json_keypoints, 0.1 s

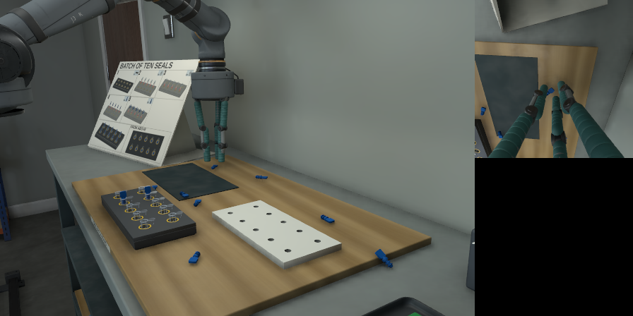R 641 76 40, -4 -4 -100, 70 71 -6, 25. Base. Camera 223 -794 278, 47 85 -25, 87 -49 -4
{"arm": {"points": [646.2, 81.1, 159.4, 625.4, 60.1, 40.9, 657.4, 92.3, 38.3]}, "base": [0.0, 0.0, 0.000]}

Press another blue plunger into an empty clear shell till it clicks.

{"arm": {"points": [647.8, 81.3, 153.1, 628.8, 62.5, 34.6, 656.3, 89.4, 32.2]}}
